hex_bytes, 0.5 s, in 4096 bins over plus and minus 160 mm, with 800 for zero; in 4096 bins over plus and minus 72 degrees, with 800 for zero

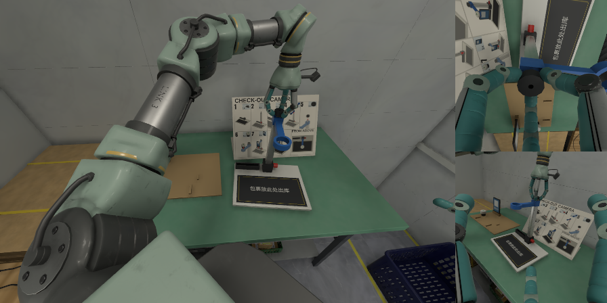R 465 251 187, -70 -9 71, 64 35 68, 142, tips 0 -82 147, 71 41 147, -71 41 147. L 179 286 532, 2 100 -1, 53 -2 -85, 27, tips 0 21 146, 19 -11 146, -19 -11 146. Base. Head 41 41. Camera 597, 0 66 75, 100 0 0

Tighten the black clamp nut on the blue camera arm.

8008008008008008000008008008008008008008008008008027FF8037FB7F9B5CEA680081C81882B7F481F7DB7E6826800800800800800
